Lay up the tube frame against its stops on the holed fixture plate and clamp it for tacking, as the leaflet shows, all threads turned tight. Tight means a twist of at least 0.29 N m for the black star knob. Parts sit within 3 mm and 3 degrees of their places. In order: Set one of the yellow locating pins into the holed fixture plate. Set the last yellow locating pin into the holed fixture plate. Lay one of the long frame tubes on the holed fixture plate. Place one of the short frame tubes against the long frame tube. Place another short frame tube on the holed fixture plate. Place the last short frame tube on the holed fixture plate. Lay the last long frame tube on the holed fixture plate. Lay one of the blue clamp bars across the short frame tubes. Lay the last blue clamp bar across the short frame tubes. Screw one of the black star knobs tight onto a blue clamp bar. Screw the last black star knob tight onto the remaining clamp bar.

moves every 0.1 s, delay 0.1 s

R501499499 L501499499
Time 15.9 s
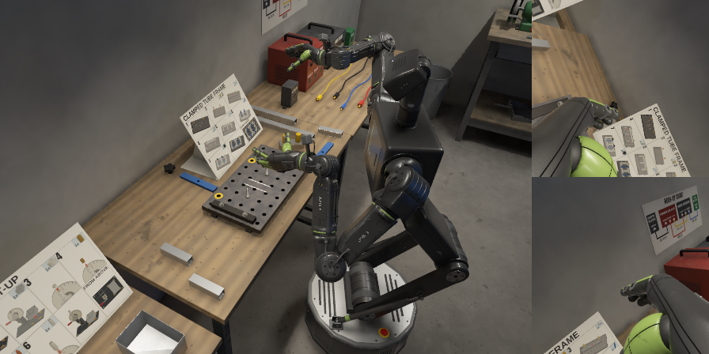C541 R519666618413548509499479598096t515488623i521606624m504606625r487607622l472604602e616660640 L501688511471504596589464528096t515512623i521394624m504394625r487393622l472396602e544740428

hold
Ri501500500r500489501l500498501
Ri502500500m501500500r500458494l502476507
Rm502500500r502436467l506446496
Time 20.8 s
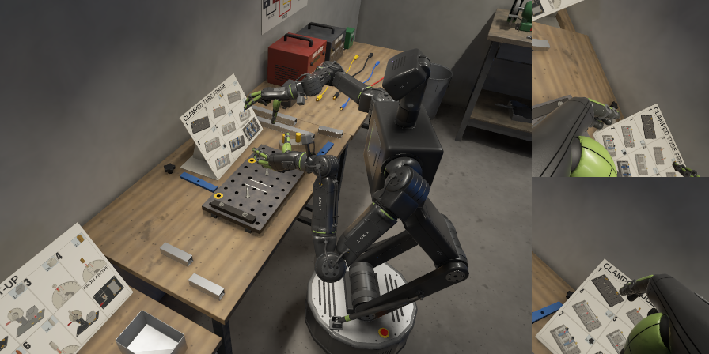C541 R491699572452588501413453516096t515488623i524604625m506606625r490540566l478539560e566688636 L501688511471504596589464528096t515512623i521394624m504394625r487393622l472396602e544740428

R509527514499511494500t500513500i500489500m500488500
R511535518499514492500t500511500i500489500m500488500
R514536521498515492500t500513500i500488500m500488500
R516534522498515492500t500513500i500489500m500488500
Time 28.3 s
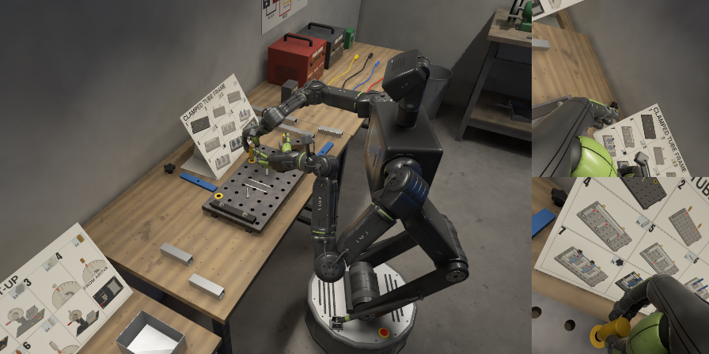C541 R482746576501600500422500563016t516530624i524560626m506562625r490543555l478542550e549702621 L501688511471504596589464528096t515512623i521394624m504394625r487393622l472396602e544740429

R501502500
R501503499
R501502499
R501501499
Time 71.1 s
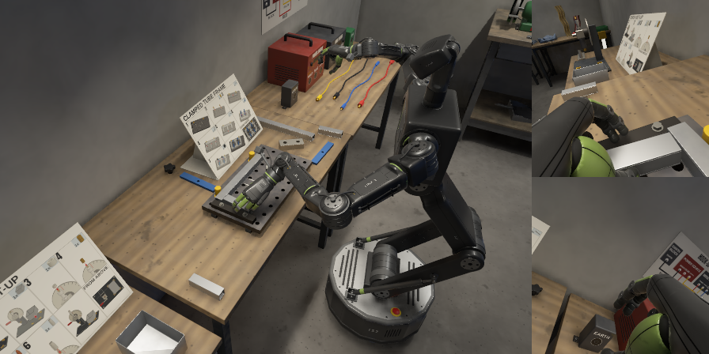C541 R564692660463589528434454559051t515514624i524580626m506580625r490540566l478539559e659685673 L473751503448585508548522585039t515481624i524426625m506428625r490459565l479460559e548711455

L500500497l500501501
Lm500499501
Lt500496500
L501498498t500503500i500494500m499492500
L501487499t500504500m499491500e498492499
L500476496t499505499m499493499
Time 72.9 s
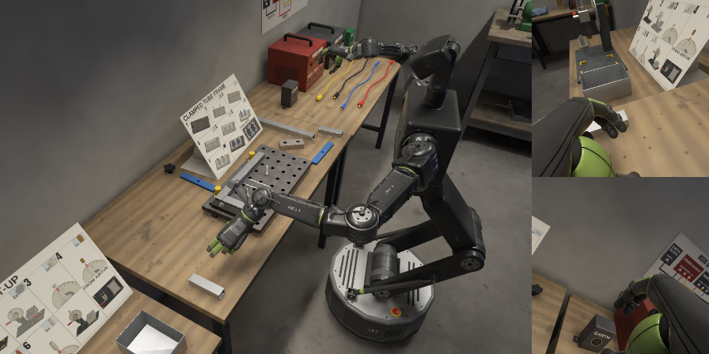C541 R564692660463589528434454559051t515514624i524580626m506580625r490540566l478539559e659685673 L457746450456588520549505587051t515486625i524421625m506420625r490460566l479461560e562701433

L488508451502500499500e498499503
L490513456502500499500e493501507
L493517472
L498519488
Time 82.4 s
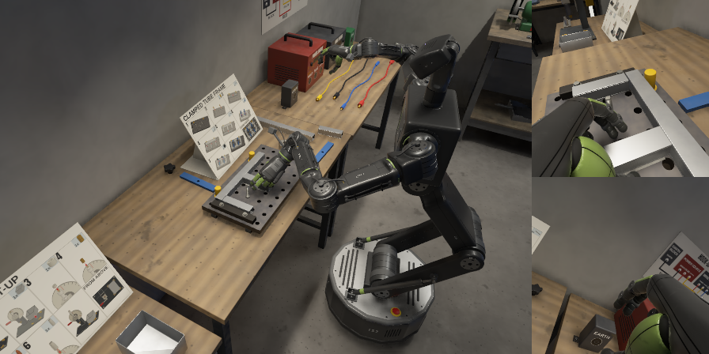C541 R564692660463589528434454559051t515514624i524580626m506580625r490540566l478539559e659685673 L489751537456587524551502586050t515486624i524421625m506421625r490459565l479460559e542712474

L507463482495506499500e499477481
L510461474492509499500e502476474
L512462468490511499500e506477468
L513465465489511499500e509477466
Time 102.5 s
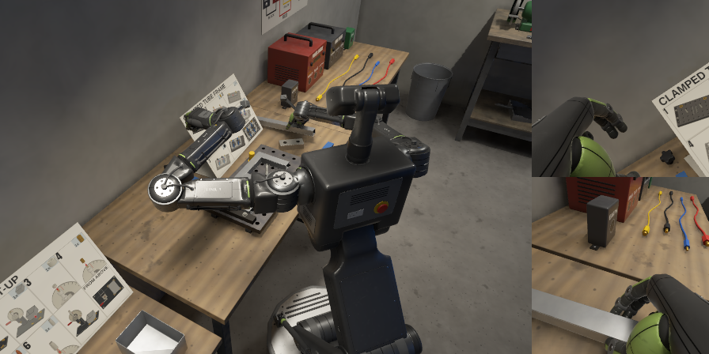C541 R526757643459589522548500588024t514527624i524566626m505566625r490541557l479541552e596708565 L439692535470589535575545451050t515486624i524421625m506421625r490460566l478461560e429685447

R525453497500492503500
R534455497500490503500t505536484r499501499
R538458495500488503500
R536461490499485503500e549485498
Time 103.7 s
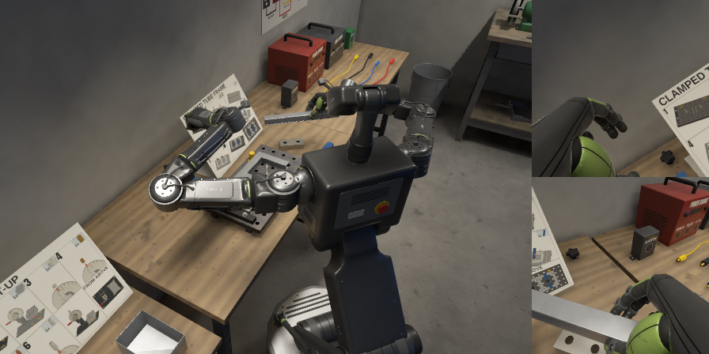C541 R544726614449586490485503599024t515527624i524566626m505566625r490542556l478542551e641697562 L439692535470588535575545451050t515486624i524421625m506421625r490460566l478461560e429685447

R484504451500482502500e506504497
R482505450499483502500e501504499
R481506450499483502500e498506500
R480507451499483502500e495508501
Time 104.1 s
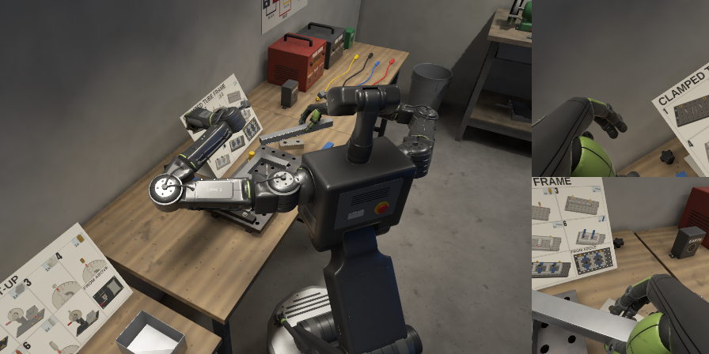C541 R536729592452585477460502591024t515527624i524566626m505566625r490542556l478542551e644699561 L439692535470589535575545451050t515486624i524421625m506421625r490460566l478461560e429685447

R480507452500483502500e492508502
R480507451500483502500e489508503
R481507451499483501500e486508504
R481507450499483501500e482507505
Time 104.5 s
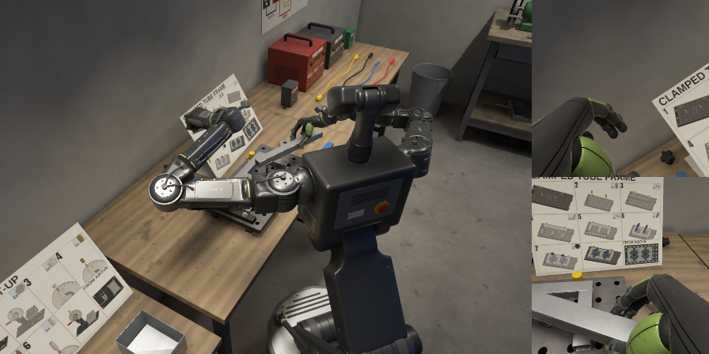C541 R527733571459584466438501578024t515527624i524566626m505566625r490542556l478542551e640702562 L439692535470589535575545451050t515486624i524421625m506421625r490460566l478461560e429685447

R480507451499483502500e481507505
R480507451499483502500
R481508452499484502500
R484514459499486501500
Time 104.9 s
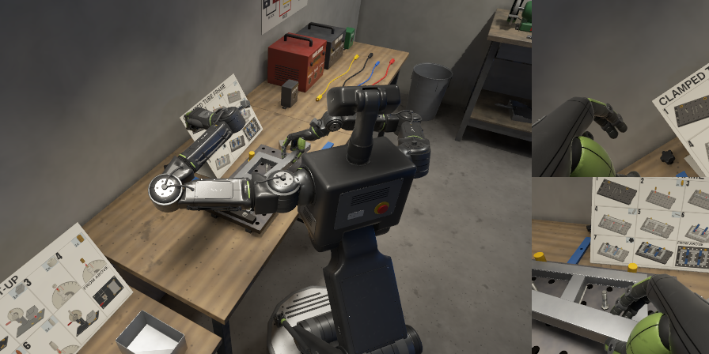C541 R519737549468584456420501560024t515527624i524566626m505566625r490542556l478542551e632705564 L439692535470588535575545451050t515486624i524421625m506421625r490460566l478461560e429685447

R488521467499489501500
R494522481499493501500
R499518492
R502509499500500501500
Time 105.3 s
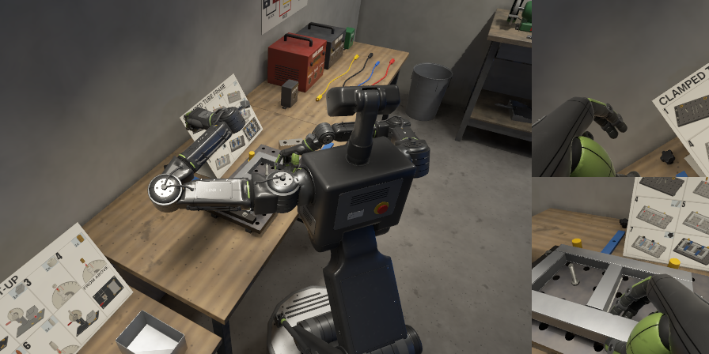C541 R514747537474583451412501548024t514527624i524566626m505566625r490542556l478542551e624712564 L439692535470589535575545451050t515486624i524421625m506421625r490460566l478461560e429685447

hold
hold
R501497499i497479492m500482492r500501500
R500498499499500501500
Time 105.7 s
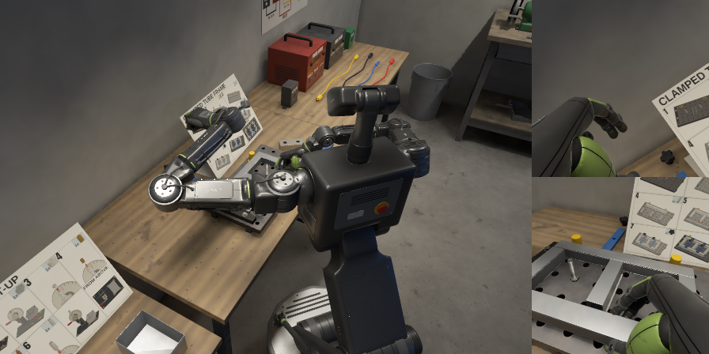C541 R514749537474584452413500548024t514527624i524566626m505566625r490542556l478542551e624714564 L439692535470588535575545451050t515486624i524421625m506421625r490460566l478461560e429685447

R497503499498500503500
R493508498497500504500
R494508497
R495504497
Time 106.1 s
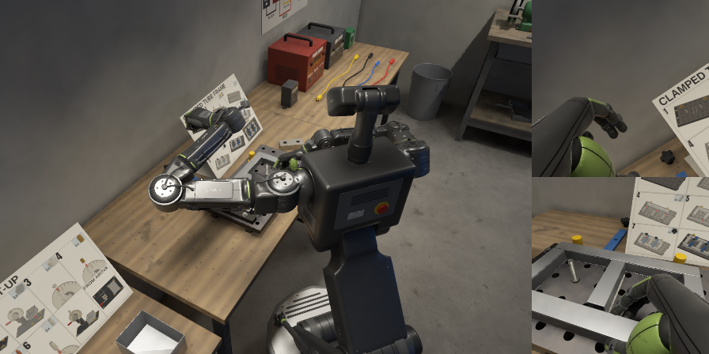C541 R512752536471582450412499548024t514527624i523566626m505566625r490543556l478542551e623716563 L439692535470588535575545451050t515486624i524421625m506421625r490460566l478461560e429685447

R496500497
R495498498
R495498499499501501500
R495498501
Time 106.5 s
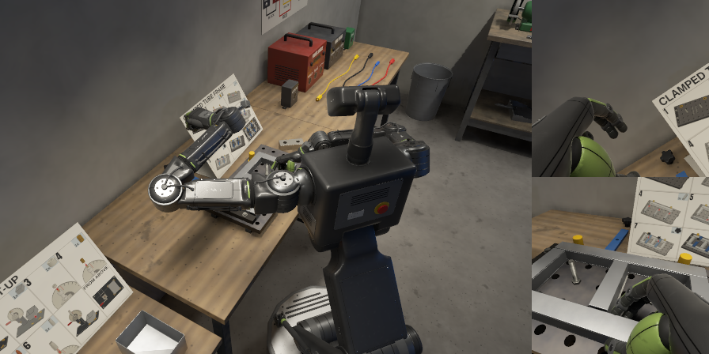C541 R509753536471582450413498549024t514527624i523565625m505565625r490543556l478542551e621718563 L439692535470588535575545451050t515486624i524421625m506421625r490460566l478461560e429685447

R497498500499501501500
hold
hold
hold
R499499499500500501500t505530490i499486495m500488495
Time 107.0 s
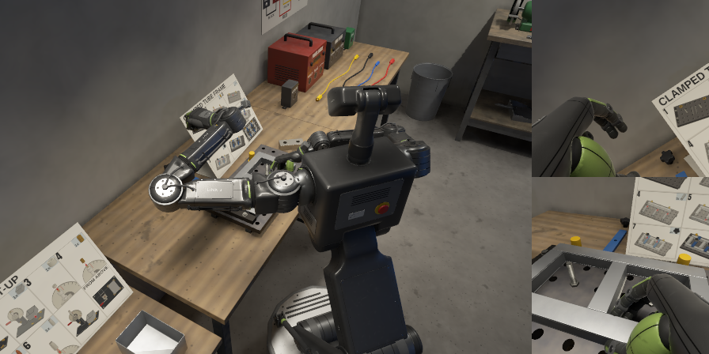C541 R508753536470582450413498550024t514526624i523564625m505564625r490543556l478542550e619718563 L439692535470588535575545451050t515486624i524421625m506421625r490460566l478461560e429685447

R499498499t501511498i500495499m500496499
Rt500499500i500501500m500501500
Rt500497500i499503500m500503500
Rt501497499i499506500m500506500
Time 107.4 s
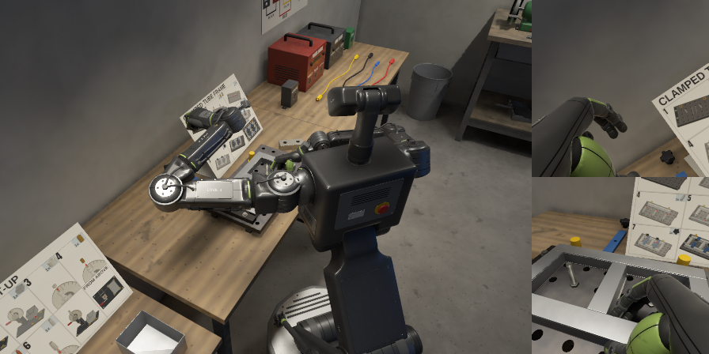C541 R508753536470582451413498550026t513523625i523564625m505564625r490543556l478542551e619718563 L439692535470589535575545451050t515486624i524421625m506421625r490460566l478461560e429685447

Rt502493499i500511500m500511500r500498503l501498502
Rt503494500i501509500r500499503l501498505
Rt502496500m501506500r500498507l500499504
R503500500t501500500i501502500r500500504l500499503
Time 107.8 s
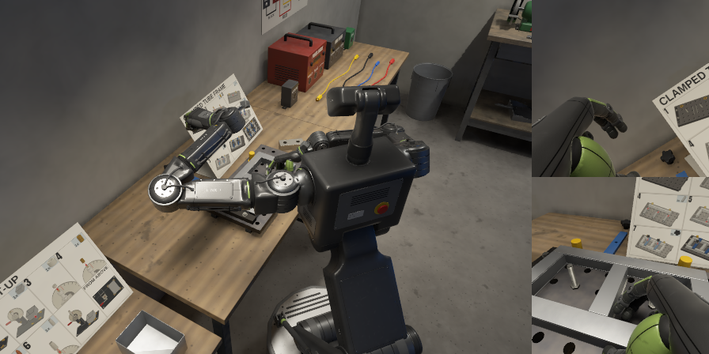C541 R507752536469581450413498550043t514516624i523574625m505574625r490542558l479540553e619719563 L439692535470589535575545451050t515486624i524421625m506421625r490460566l478461560e429685447

R503501500t500502500r500500504l500499505
Rr500500502
Rr500500502l501500504
Rr500500502l500500503
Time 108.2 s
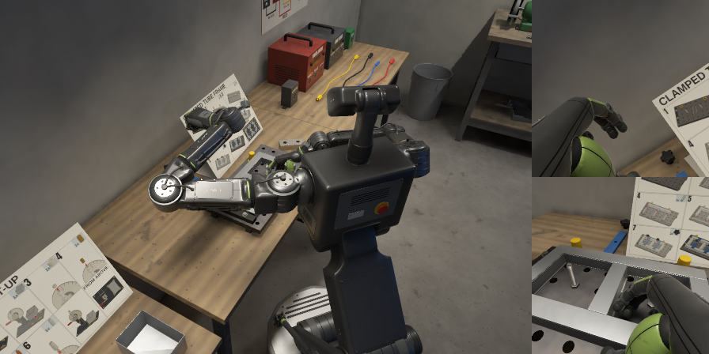C541 R508753536469581451413498550045t515517624i523576625m506576625r490541564l479539558e620719562 L439692535470588536575545451050t515486624i524421625m506421625r490460566l478461560e429685447

Rr500499501
R503493501501501500500t500497500i500504500m500504500r500499501
R506480504504502500500e502485505
R513472513509503499500m500503500l500500499
R524476525514504497500
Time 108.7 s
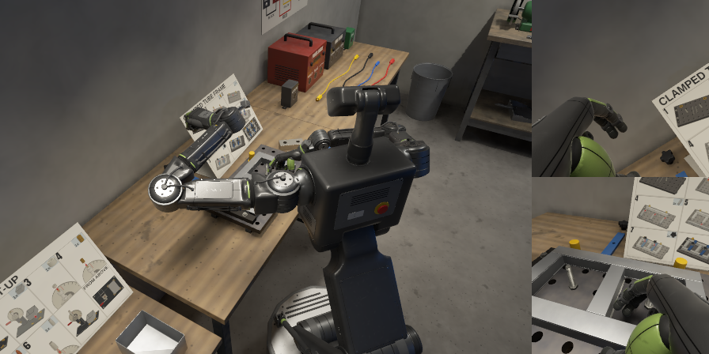C541 R509749537469583453414496551049t515515624i523579625m506579625r490540566l478539561e620716563 L439692535470589535575545451050t515486624i524421625m506421625r490460566l478461560e429685447

R532482534517504496500
R535487539518504496500
R535492540518504496500
R535496540517503496500
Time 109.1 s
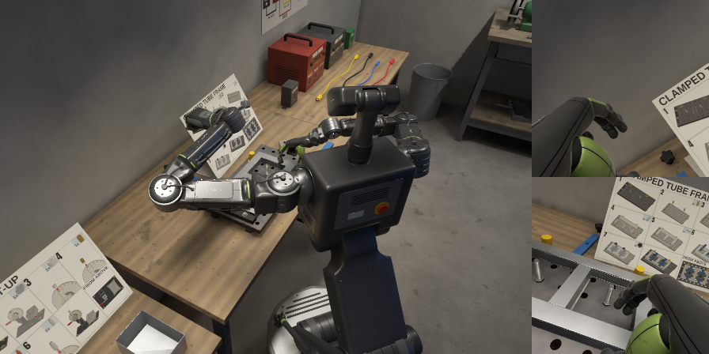C541 R521742552471593476417488554051t515514624i523580625m506580625r490540566l478539560e631707564 L439692535470588536575545451050t515486624i524421625m506421625r490460566l478461560e429685447

R534500540514502496500
R534503541511502495500e527487491
R534507542508501493500
R534509542504500492500
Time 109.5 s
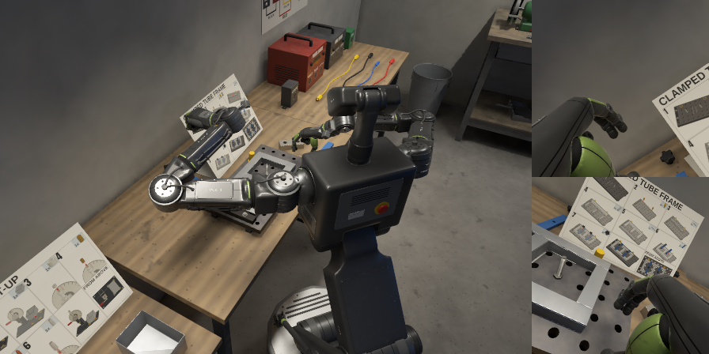C541 R536742570477597497418482554051t515514624i523580625m506580625r490540566l478539560e644702560 L439692535470588535575545451050t515486624i524421625m506421625r490460566l478461560e429685447

R533512541502499492500
R533513541501500492500
R531516539501500491500
R529520536500500491500
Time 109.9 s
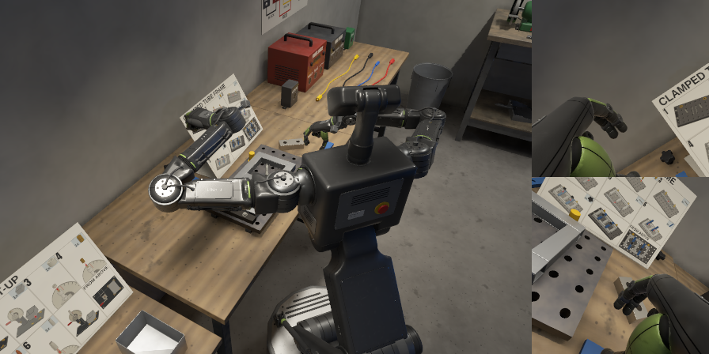C541 R550747589489599501416490553051t515514624i523580625m506580625r490540566l478539560e651698558 L439692535470588535575545451050t515486624i524421625m506421625r490460566l478461560e429685447

R523522528500500493500
R513524516499501495500e496502502
R505518506498500497500e494502503
R501507501499500499500
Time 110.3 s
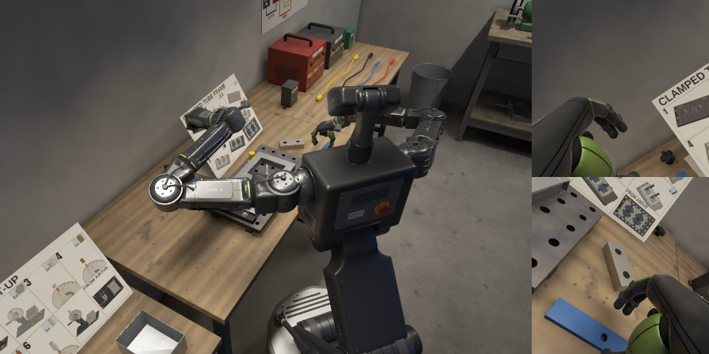C541 R560757601499600500416499554051t515514624i523580625m506580625r490540566l478539560e650699558 L439692535470588535575545451050t515486624i524421625m506421625r490460566l478461560e429685447

R501501499
hold
hold
hold
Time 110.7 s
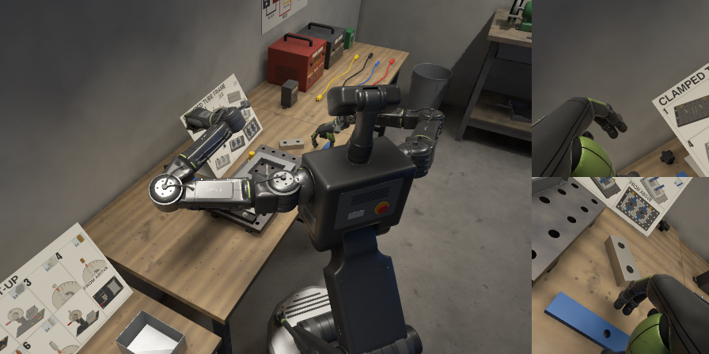C541 R560760601500600499416500554051t515514624i523580625m506580625r490540566l478539560e650699558 L439692535470588535575545451050t515486624i524421625m506421625r490460566l478461560e429685447

hold
R499498499
hold
R499498499
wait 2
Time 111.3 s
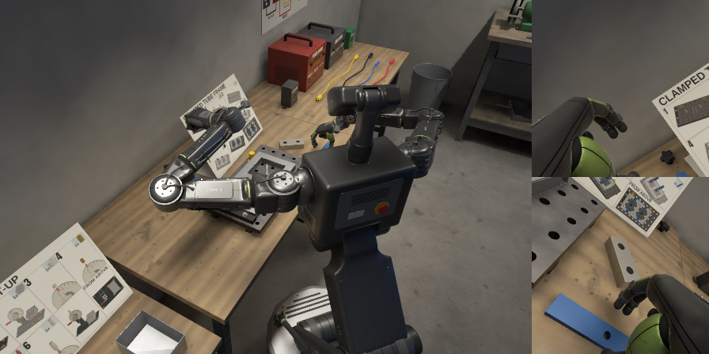C541 R560759601500600499416500554051t515514624i523580625m506580625r490540566l478539560e649699558 L439692535470588535575545451050t515486624i524421625m506421625r490460566l478461560e429685447

R502502499t500506500i500495500m500495500
R504505499
R504508499i500495500m500495500
R503510499t500504500i500495500m500495500
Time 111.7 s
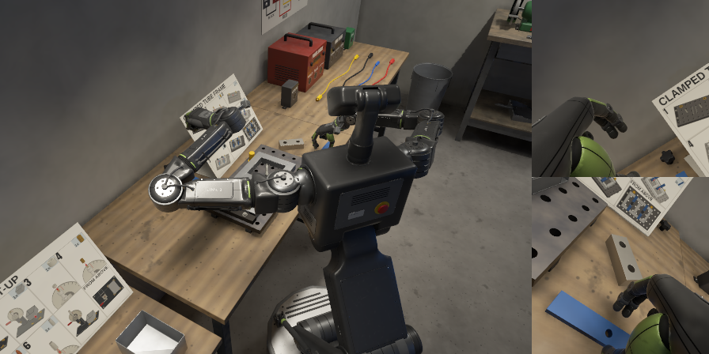C541 R560761601500600499416500554042t515519624i523576625m506576625r490540566l478539560e650700558 L439692535470588535575545451050t515486624i524421625m506421625r490460566l478461560e429685447

R502511499i500495500m500495500
R501509499t500503500i500495500m500495500
R501506499t500503500i500495500m500495500
R501504499t500503500i500495500m500495500
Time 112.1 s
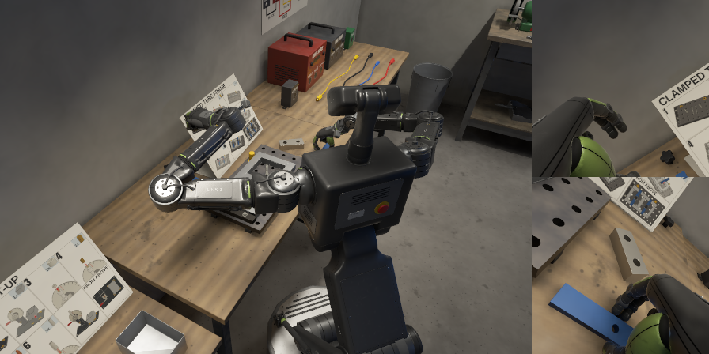C541 R561765601500600499416500554033t515522624i523570625m506570625r490540566l478539560e650702558 L439692535470588535575545451050t515486624i524421625m506421625r490460566l478461560e429685447

Rt500504500i500495500m500495500
Rt500504500i500500499m500501500
R501500499t500499500i500499500m500499500
Rt501513497i499492498m499492497r500500499l501501498
Rt502527491i498484496m499485494r500500497l501500497
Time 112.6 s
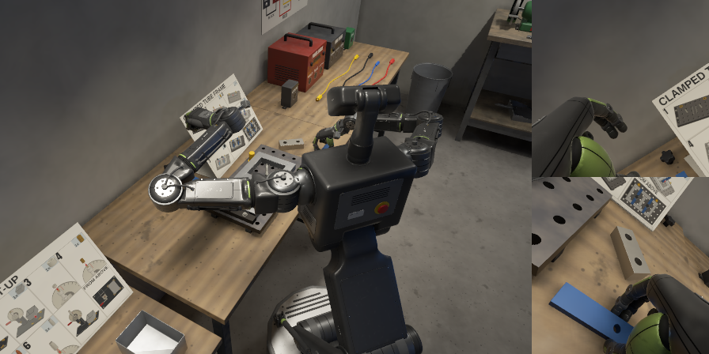C541 R561766601500600499416500554028t515525624i524568625m506568625r490540566l478539560e649702558 L439692535470588535575545451050t515486624i524421625m506421625r490460566l478461560e429685447

Rt504537484i497479492m499480491l501500497
Ri498480493m499482492r500500497l501500497
Rt504537485i498480493m499481492r500500497
Rl501500498
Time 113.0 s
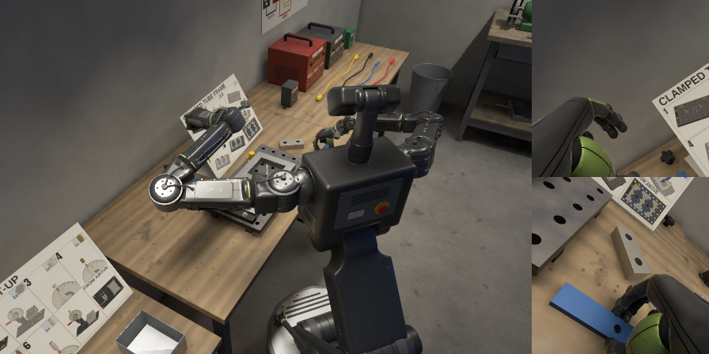C541 R561766601500600499416500554024t515527624i524565625m506566625r490540562l479539556e649702558 L439692535470588535575545451050t515486624i524421625m506421625r490460566l478461560e429685447

Rr500500497l500500498
hold
Rt504536484r500501497l500500498
R501498499
R501492499r500501498l500501498
R500483499500499500500
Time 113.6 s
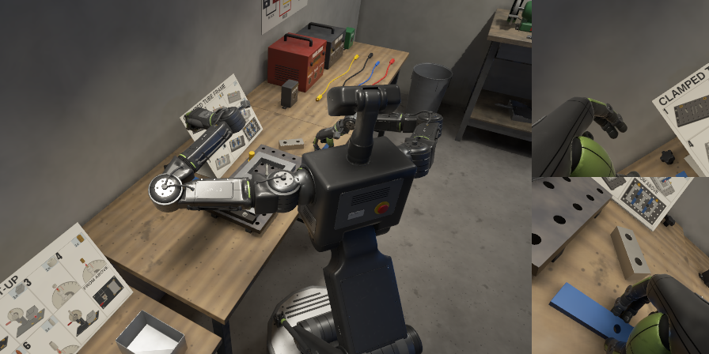C541 R561766601500600499416501554024t515527624i524566625m505566625r490541558l479539553e649702558 L439692535470588535575545451050t515486624i524421625m506421625r490460566l478461560e429685447

R495468495501496501500
R489457489501493501500r499501499l500501499
R481457482500488500500
R475462476500483500500e486485509
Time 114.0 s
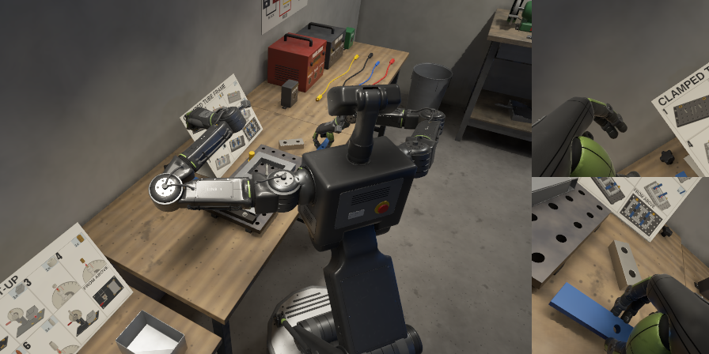C541 R559756599500600500413500549024t515527624i524565625m505566625r490541557l479540552e650699558 L439692535470588535575545451050t515486624i524421625m506421625r490460566l478461560e429685447

R472465473500481500500r500502499l500501499e483485510
R472467473500481500500
R472469473500481500500
R472469472500481500500
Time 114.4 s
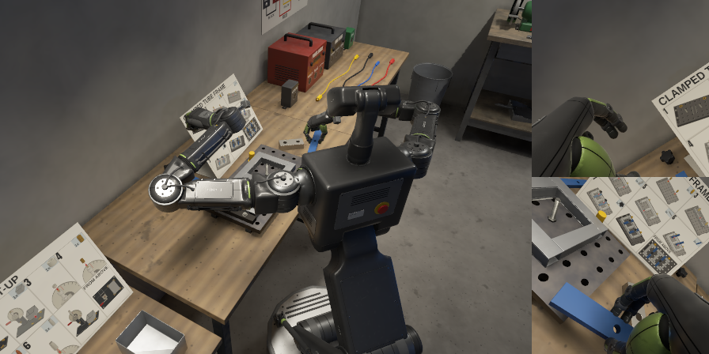C541 R547741588500600500403500525024t515527624i524565625m505566625r490543556l478542551e643693562 L439692535470589535575545451050t515486624i524421625m506421625r490460566l478461560e429685447

R471472471499481500500
R470475471499481500500
R470479470500481501500
R469483468500481501500e467492506
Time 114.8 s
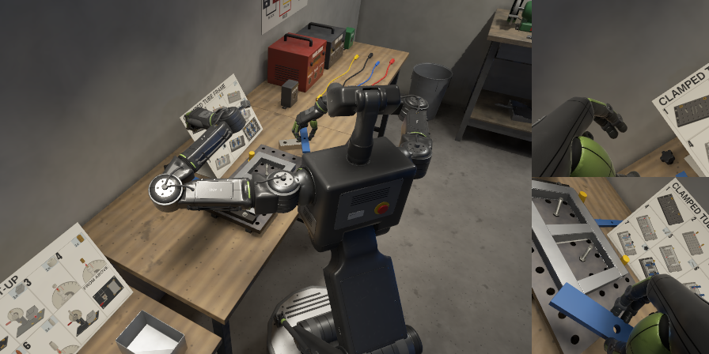C541 R534730576501600499400501496024t515527624i524565625m505566625r490543556l478542550e632690566 L439692535470588535575545451050t515486624i524421625m506421625r490460566l478461560e429685447

R469487467500481500500
R468490467500481500500
R466495465500481500500
R466498464500481500500
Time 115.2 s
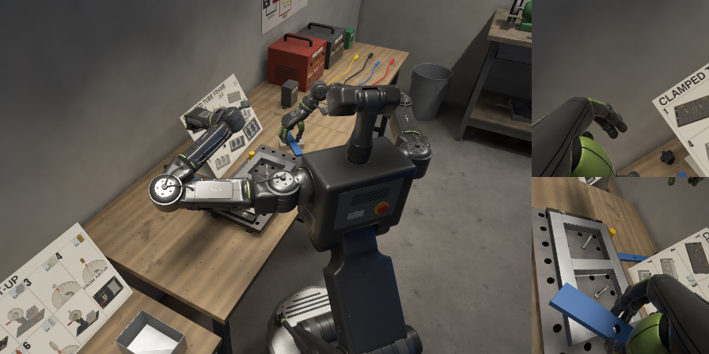C541 R520725563500600500405500467024t515527624i524565625m505566625r490543556l478542550e616688569 L439692535470588535575545451050t515486624i524421625m506421625r490460566l478461560e429685447

R465501463500481501500
R465504463500482501500e453503494
R464507461500482500500e452503490
R464509461500481500500e450505486
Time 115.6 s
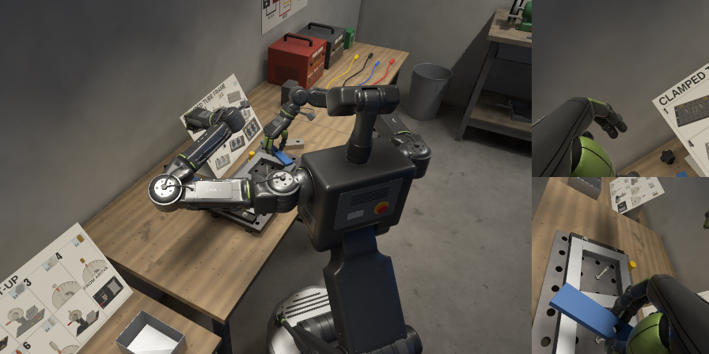C541 R504726547500600499418500442024t515527624i524565625m505566625r490543556l478542550e597689567 L439692535470589535575545451050t515486624i524421625m506421625r490460566l478461560e429685447

R464509460499481501500e449503482
R464510460500481501500e449492478 Le500499498
R466511463501483501500e451491474
R471515468500485501500e457500474
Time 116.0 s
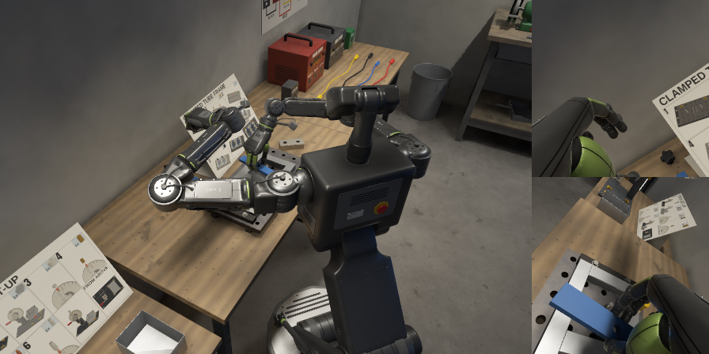C541 R488731530500600499438500421024t515527624i524565625m505566625r490543556l478542550e575689560 L439692535470588535575545451050t515486624i524421625m506421625r490460566l478461560e429685447

R481516479500490501500e471509480
R492516490500495501500e486511489
R499510497
hold
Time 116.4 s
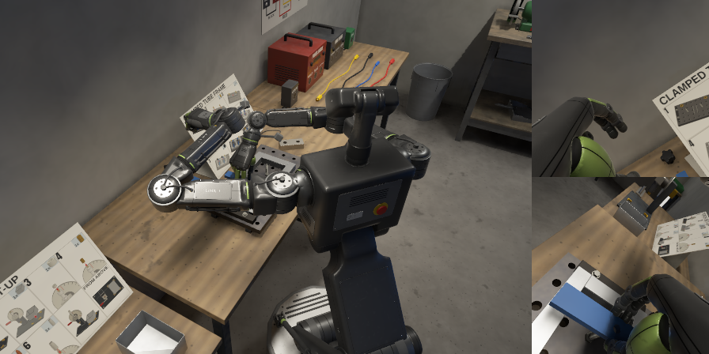C541 R479739521500600499451499413024t515527624i524565625m505566625r490543556l478542550e562692552 L439692534470589535575545451050t515486624i524421625m506421625r490460566l478461560e429685447

hold
Ri497479492
hold
hold
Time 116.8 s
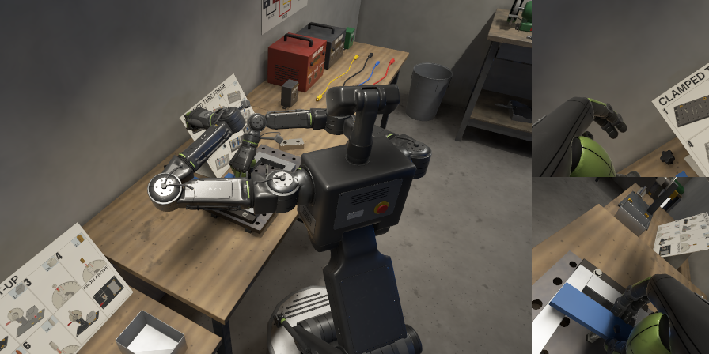C541 R478740520500600499452499413024t515527624i524565625m505566625r490543556l478542550e562692552 L439692535470588535575545451050t515486624i524421625m506421625r490460566l478461560e429684447

R502497500
R503497500
hold
hold
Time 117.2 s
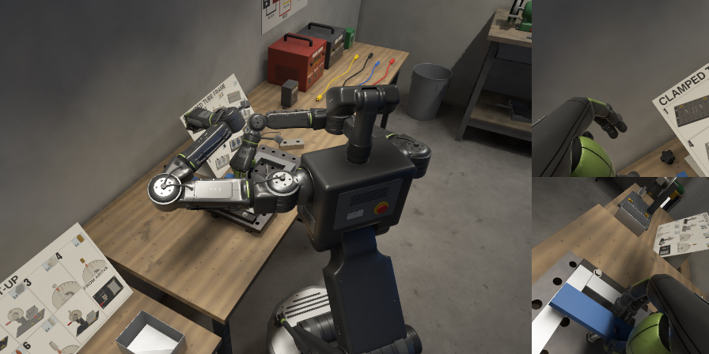C541 R479740521500600499451499413024t515527624i524565625m505566625r490543556l478542550e562692552 L439692535470588535575545451050t515486624i524421625m506421625r490460566l478461560e429684447

hold
R503499498501500500500
R504500498502500500500
R503501498
R502502499
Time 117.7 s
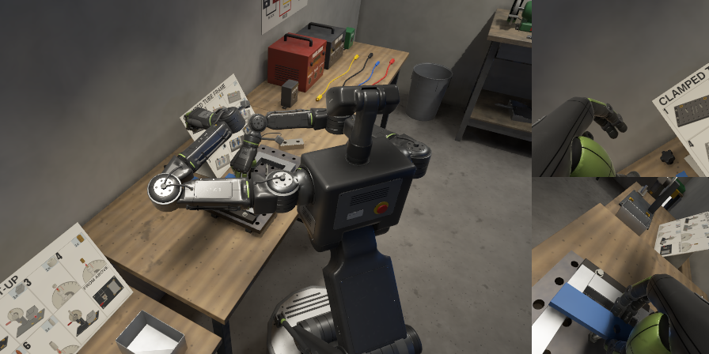C541 R479741520500600500451500413024t515527624i524565625m505566625r490543556l478542550e563692552 L439692535470588535575545451050t515486624i524421625m506421625r490460566l478461560e429684447

R502502499
R501501499
R501501499
R502501499
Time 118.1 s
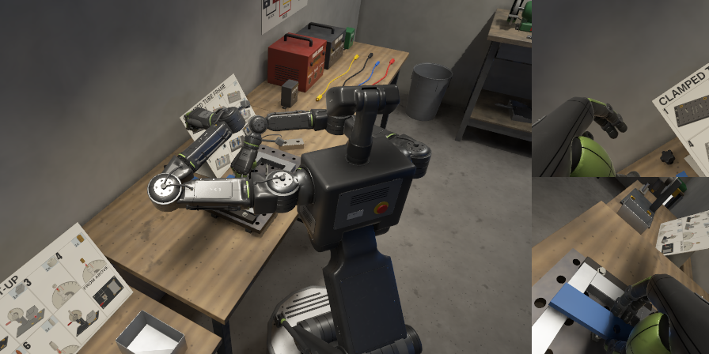C541 R479742520500600501451501413024t515527624i524565625m505566625r490543556l478542550e563693552 L439692535470588535575545451050t515486624i524421625m506421625r490460566l478461560e429684447

hold
hold
hold
R501504499
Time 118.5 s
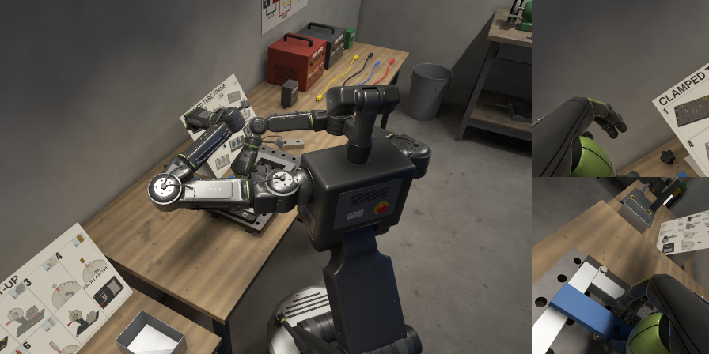C541 R480743520500600501451501413024t515527624i524565625m505566625r490543556l478542550e563694552 L439692535470588535575545451050t515486624i524421625m506421625r490460566l478461560e429684447

R501510499
R501510499
R501505500
R502502500
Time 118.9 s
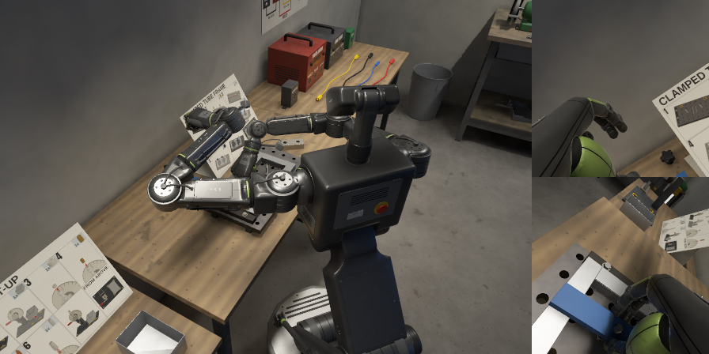C541 R479748520500600501451501413024t515527624i524565625m505566625r490543556l478542550e563696552 L439692535470589535575545451050t515486624i524421625m506421625r490460566l478461560e429684447

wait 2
R501498499t502528490i497484495m500485494
Rt501510498i499494499m500495499
Rt500499500i500501500m500501500
Rt500497500i501503500m500503500
